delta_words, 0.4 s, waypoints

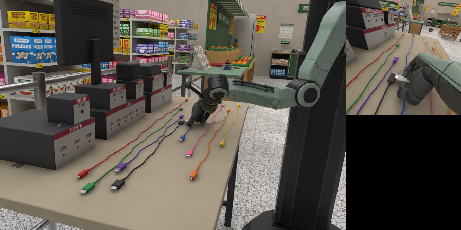R 84 342 1146, -44 88 15, 31 -1 95, 2, tips 22 40 128, 25 69 129, 8 52 84, -13 48 75. Base. Camera 341, 1 25 97, 100 -4 0

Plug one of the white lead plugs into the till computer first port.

R up 7 away 1 close 2t502521489i504481489m500500495r500501497 B500500500
